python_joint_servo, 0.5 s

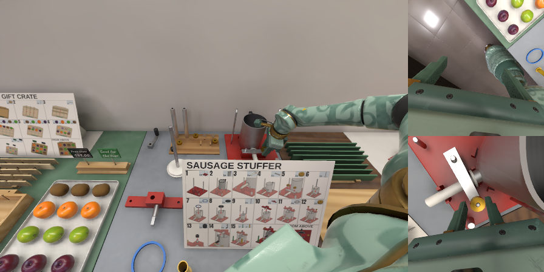R joints 86 79 -117 90 -109 51 -47, 409 -523 72, 21 0 -98, 73 -67 16, 36. L joints 135 96 -111 124 152 -139 83, 301 442 342, 1 0 -100, 0 -100 0, 110. Torso joints 404. Base. Camera 116 -41 625, 63 -36 -69, -49 -87 0
right.servo_j([1.505, 1.384, -2.035, 1.578, -1.910, 0.895, -0.817])
right.gripper.move(0.036)
left.servo_j([2.358, 1.671, -1.930, 2.161, 2.646, -2.426, 1.456])
left.gripper.move(0.110)
torso.move(0.404)
base.move(0.000, 0.000, 0.000)

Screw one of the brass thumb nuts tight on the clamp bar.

right.servo_j([1.513, 1.388, -2.043, 1.585, -1.914, 0.889, 0.170])
right.gripper.move(0.021)
left.servo_j([2.359, 1.672, -1.926, 2.160, 2.653, -2.433, 1.459])
torso.move(0.403)
